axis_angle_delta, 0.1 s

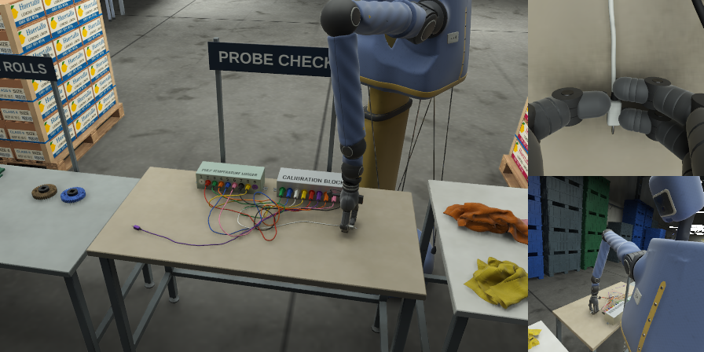R 223 -764 6, 2 1 -100, -44 90 0, 4, tips 0 -16 158, 15 6 160, -15 14 160. Base. Camera 1023 -1943 1123, -62 57 -54, 68 73 0

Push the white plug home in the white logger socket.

position: 0.0 0.0 0.0; gripper: 0.0; thumb: 0.0 1.9 -1.2; index: 0.0 -1.7 -1.0; middle: 0.0 -1.6 -0.8
base: 0.0 0.0 0.0
